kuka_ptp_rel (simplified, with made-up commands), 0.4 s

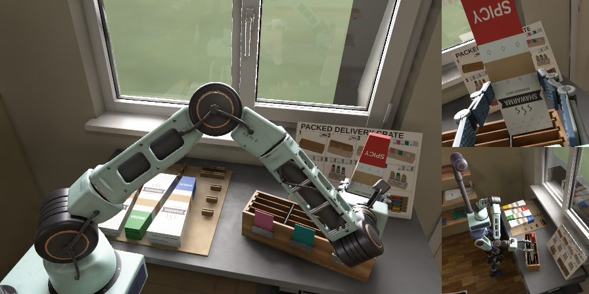R joints 58 51 -35 92 111 82 50, 362 -604 290, 93 -23 -29, -25 -97 -1, 75. Torso joints 383. Base. Camera -342 -384 846, 82 18 -55, 21 -98 -1

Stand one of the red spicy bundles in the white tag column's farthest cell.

PTP_REL {A1 0.33, A2 2.14, A3 1.49, A4 -1.72, A5 2.19, A6 -0.72, A7 -0.48}
GRIP(71.6)
